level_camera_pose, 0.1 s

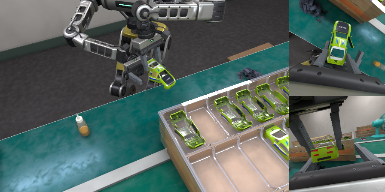R -3 577 648, 60 -11 -79, -80 -2 -61, 110. L 2 548 679, 14 98 -16, -75 0 -66, 56. Camera 754, -4 73 68, 100 6 0
R499644412560489421420498439110 L500637420514598484425500434056

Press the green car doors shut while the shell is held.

R505645415565489425424500435110 L501637420514598484425500433046
